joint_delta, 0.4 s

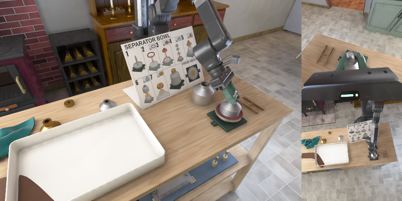R joints 9 55 66 54 30 105, 770 -59 116, 64 30 -71, 43 -90 0, 31. Torso joints 536. Base. Camera 1106 -614 574, -68 36 -64, 47 88 0

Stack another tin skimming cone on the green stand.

R500501500501499498529 B500500500
